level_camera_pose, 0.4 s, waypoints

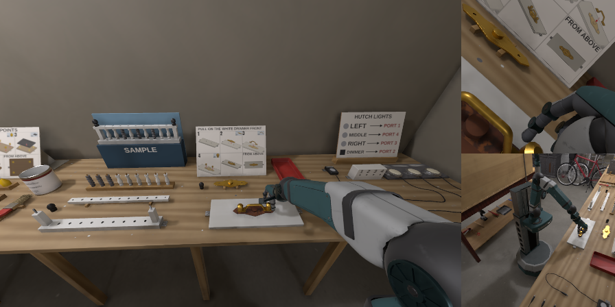R 171 549 466, 0 100 0, -2 0 100, 9, tips 1 30 125, 28 65 125, 6 44 70. Base. Head 12 31. Camera 1453, 0 52 86, 100 0 0
R543637367500600500498500600009t500500500i500500500m500500500 B500500500 E500500

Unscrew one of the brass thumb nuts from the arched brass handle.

R543637367500600500499500600006t514505497i488494498m500500499
